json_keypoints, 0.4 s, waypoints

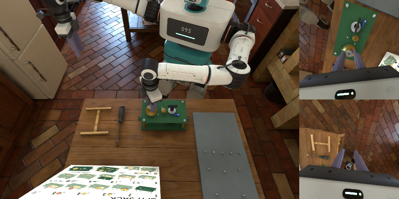R 450 -441 279, 0 0 -100, -88 -48 0, 40. L 490 -6 134, 0 0 -100, 59 81 0, 33. Base. Camera 844 210 812, -47 -30 -83, -49 87 -3
{"right": {"points": [450.2, -441.4, 399.2, 476.6, -427.1, 279.3, 423.9, -455.6, 279.2]}, "left": {"points": [490.0, -6.0, 253.7, 505.3, 15.1, 133.6, 474.2, -27.5, 133.8]}, "base": [0.0, 0.0, 0.000]}

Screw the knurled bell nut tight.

{"right": {"points": [449.9, -441.4, 399.7, 476.3, -427.1, 279.7, 423.6, -455.6, 279.7]}, "left": {"points": [489.9, -5.9, 254.8, 498.5, 18.6, 134.7, 481.0, -31.1, 134.8]}}
